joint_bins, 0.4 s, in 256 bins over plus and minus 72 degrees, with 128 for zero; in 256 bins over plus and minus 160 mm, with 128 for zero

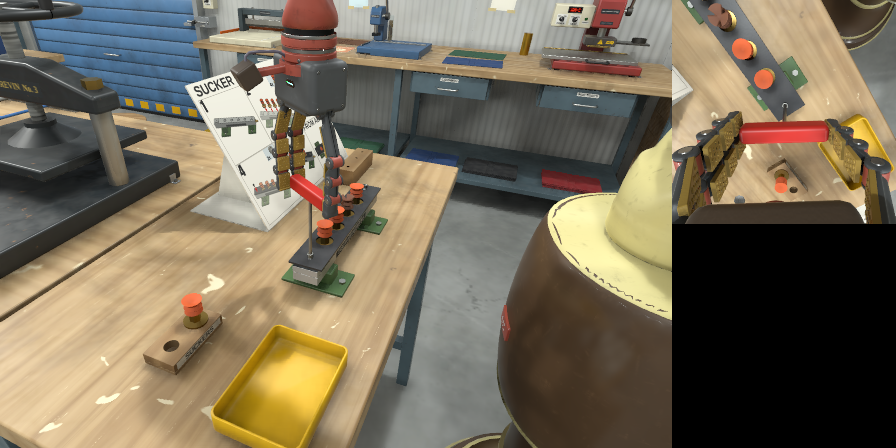R joints -7 1 32 101 -1 45 139, 520 60 180, 1 -2 -100, -76 65 -2, 89. Torso joints 256. Camera 368 554 445, 19 -83 -53, -97 -24 2

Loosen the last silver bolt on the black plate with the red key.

128 127 128 129 129 126 39 147 128
